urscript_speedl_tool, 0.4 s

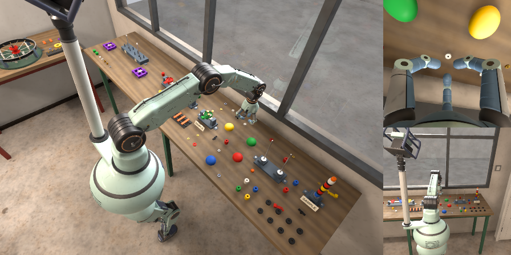R 329 965 880, 1 100 1, -46 0 89, 28, tips 0 -22 133, 19 11 133, -19 11 133. Base. Camera 1021, 0 76 64, 100 0 0

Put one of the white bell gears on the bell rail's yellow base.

speedl(in_tool([0.002, 0.005, 0.001, 0.00, 0.00, 0.00]), a=5)
rq_move(205)
set_thumb([0.000, 0.000, 0.000])
set_index([0.000, 0.000, 0.000])
set_middle([0.000, 0.000, 0.000])
set_base([0.000, 0.000, 0.000])
